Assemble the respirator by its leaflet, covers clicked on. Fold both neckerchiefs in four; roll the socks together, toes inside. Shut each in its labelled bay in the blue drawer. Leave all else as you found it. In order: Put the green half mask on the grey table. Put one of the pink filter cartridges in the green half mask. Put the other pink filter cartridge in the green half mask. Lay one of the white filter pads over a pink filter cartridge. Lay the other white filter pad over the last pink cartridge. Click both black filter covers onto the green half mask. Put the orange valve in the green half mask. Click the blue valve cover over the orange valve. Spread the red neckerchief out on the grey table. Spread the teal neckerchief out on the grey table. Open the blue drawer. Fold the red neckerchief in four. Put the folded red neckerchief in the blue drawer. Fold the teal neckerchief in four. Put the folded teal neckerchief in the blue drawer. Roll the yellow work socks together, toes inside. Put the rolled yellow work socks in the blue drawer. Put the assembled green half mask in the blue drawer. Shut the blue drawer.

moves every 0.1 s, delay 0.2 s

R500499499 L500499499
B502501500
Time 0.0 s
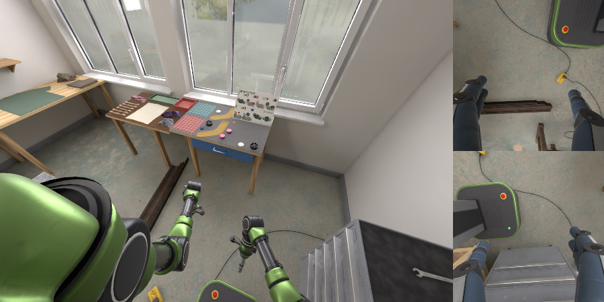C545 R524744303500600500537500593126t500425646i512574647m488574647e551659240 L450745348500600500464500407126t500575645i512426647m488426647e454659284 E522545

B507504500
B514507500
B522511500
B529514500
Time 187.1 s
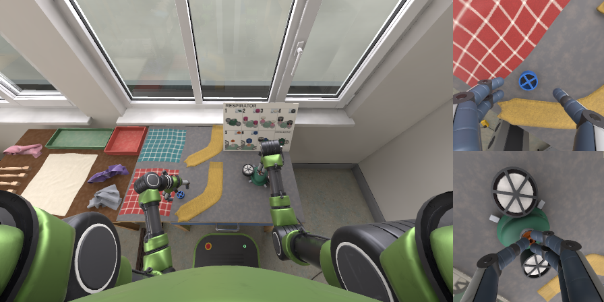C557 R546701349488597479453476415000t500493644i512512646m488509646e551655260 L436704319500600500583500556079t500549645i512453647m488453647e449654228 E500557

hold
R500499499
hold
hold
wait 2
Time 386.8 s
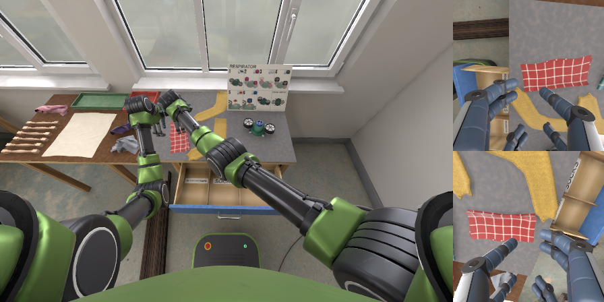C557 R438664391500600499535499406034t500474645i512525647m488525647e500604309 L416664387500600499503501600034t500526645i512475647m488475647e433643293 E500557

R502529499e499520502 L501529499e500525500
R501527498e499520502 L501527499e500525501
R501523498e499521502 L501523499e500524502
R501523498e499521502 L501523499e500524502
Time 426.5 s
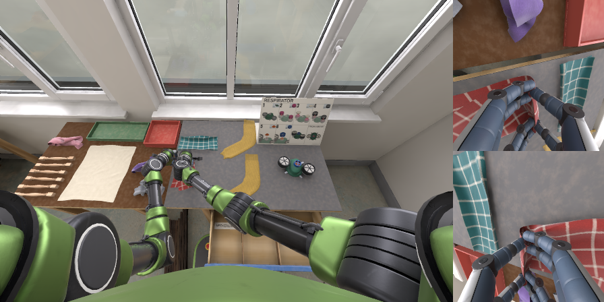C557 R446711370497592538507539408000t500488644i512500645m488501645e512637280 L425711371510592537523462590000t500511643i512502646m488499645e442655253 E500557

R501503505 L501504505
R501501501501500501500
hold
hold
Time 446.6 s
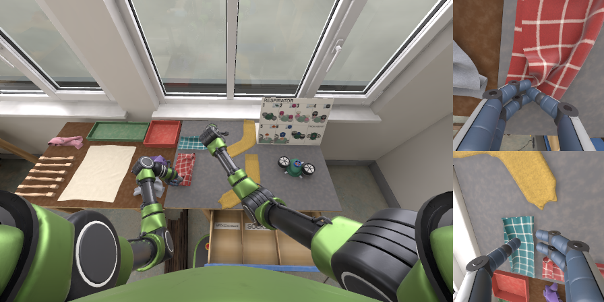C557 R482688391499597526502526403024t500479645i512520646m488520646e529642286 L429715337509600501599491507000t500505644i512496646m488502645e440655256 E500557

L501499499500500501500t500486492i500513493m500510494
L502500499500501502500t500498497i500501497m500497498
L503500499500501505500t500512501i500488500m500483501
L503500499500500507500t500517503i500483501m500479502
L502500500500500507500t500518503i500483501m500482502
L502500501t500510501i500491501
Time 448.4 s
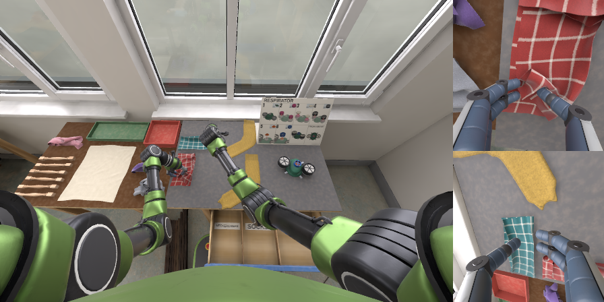C557 R482688391499597526502526403024t500479645i512520646m488520646e529642286 L430714352501600500600499506026t500522645i512479646m488479646e438652268 E500557

L501468494
L500482495
hold
hold
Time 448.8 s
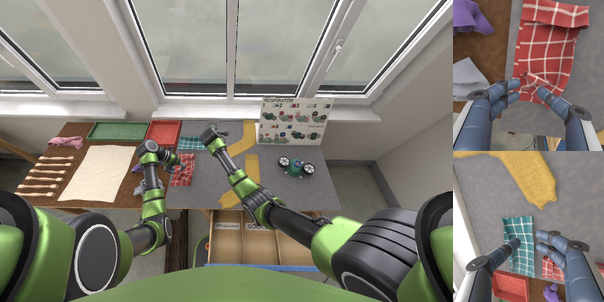C557 R482688391499597526502526403024t500479645i512520646m488520646e529642286 L430703352501600501600499506026t500522645i512479646m488479646e438653268 E500557

hold
hold
L502506496500496501500t500495500i500505500m500505500
L503514493500492501500
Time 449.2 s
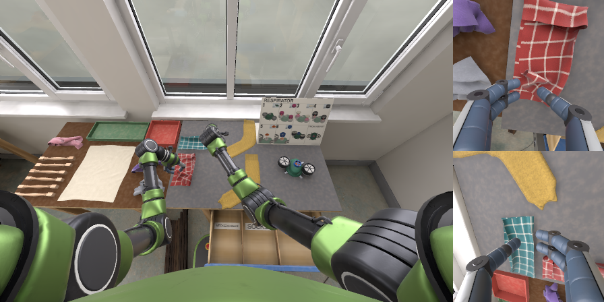C557 R482688391499597526502526403024t500479645i512520646m488520646e529642286 L430703351501600500600499506026t500522645i512479646m488479646e438653268 E500557

L503521490t500495500
L503523491500496500500t500495500i500505500m500505500
L502522493500498500500t500497499i500502499m500502499
L501520495t500491497i500507498m500507498
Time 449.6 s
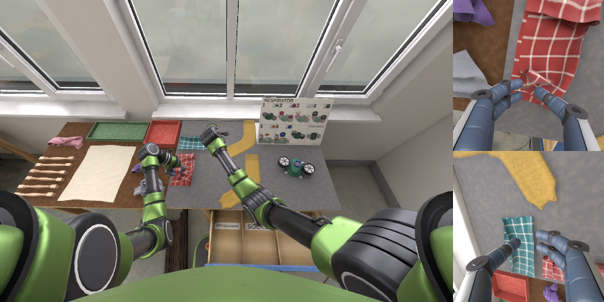C557 R482688391499597526502526403024t500479645i512520646m488520646e529642286 L431710349500600500599500514014t500516645i512484646m488485646e439653264 E500557

L501515496t500498499i500502499m500502499
L501511496t500493498i500505499m500505499
L501506495t500503502i500499502m500498502
L500502492t500499500i500501500m500501500
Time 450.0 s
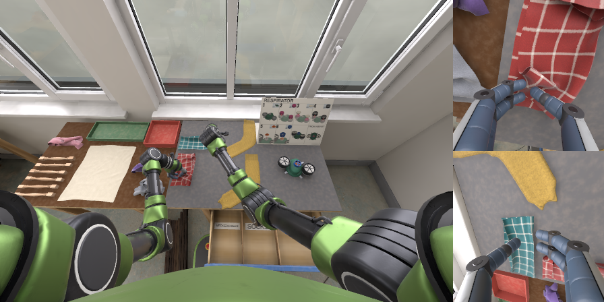C557 R482688391499597526502526403024t500479645i512520646m488520646e529642286 L431715348500600500599500514005t500511644i512488645m488489645e439654263 E500557

L500500490t500505502i500498501m500497501
L500499487t500503501
L500499485m500498501
L500499484
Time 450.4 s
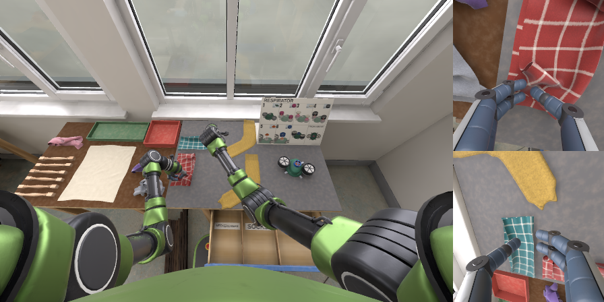C557 R482688391499597526502526403024t500479645i512520646m488520646e529642286 L430716345500600500599500514009t500513645i512488646m488487646e440654260 E500557

L499499486
L499499487
L500499490
L500499493
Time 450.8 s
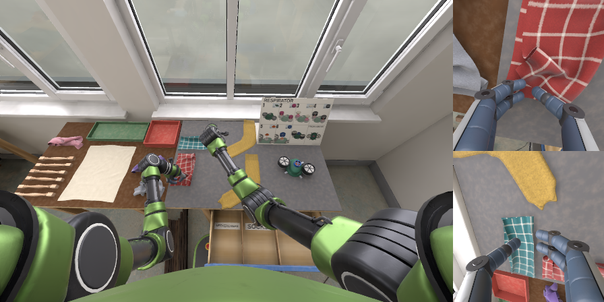C557 R482688390499597526502526403024t500479645i512520646m488520646e529642285 L430716339500600500599500515010t500514645i512487646m488486647e442655255 E500557

L501500495
hold
hold
hold
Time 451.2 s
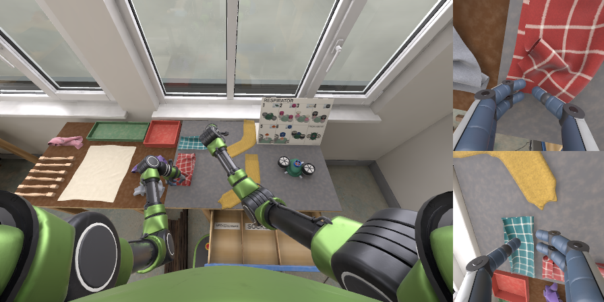C557 R482688390499597526502526403024t500479645i512520646m488520646e529642285 L430716337500600500599500515010t500514645i512487646m488486647e442655253 E500557

L501492500499496500500t500505500i500495500m500496500
L501485502499492500500t500513500i500487500m500488500
L501478503498487500500t500513500i500487500m500487500
L501476505497484499500i500490500
L502481507497481499500
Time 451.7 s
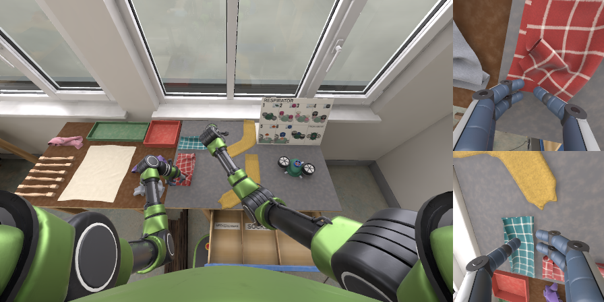C557 R482688391499597526502526403024t500479645i512520646m488520646e529642286 L430713339500600499598500520025t500522645i512480646m488480647e441655255 E500557

L502488509497480499500
L502495510498479499500
L502497511498479499500
L503498512498478499500
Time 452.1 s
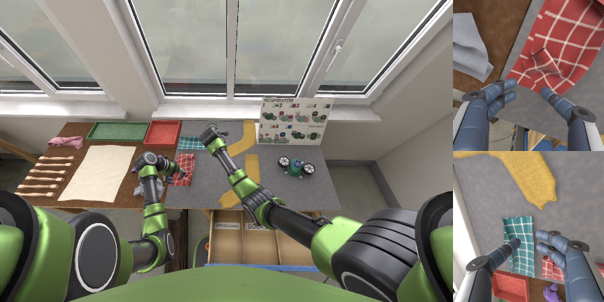C557 R482688390499597526502526403024t500479645i512520646m488520646e529642285 L431708340502600495591500541038t500528645i512473646m488473647e442655254 E500557

L503499512498478499500
L503499511498479500500
L502499511498479500500
L502498511499479500500
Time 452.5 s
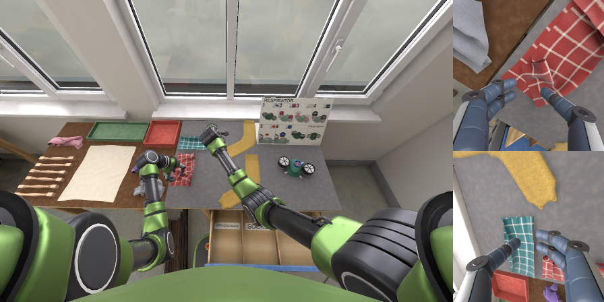C557 R482688391499597526502526403024t500479645i512520646m488520646e529642286 L431707346505600493578501563038t500528645i512473646m488473647e441655256 E500557

L502499512499478499500
L502498512499478499500
L503500511498479499500
L502507509498482500500
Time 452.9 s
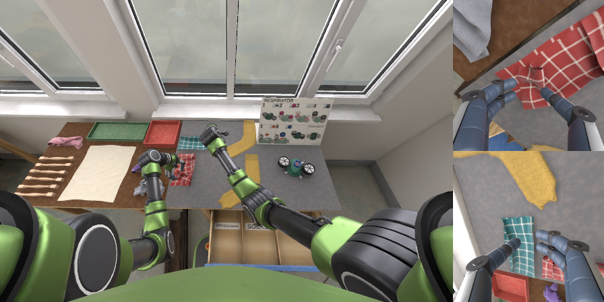C557 R482688391499597526502526403024t500479645i512520646m488520646e529642286 L431707350507599492560502580038t500528645i512473646m488473647e441655257 E500557

L502516507499486500500
L501522504
L501522501
L501516499500499500500
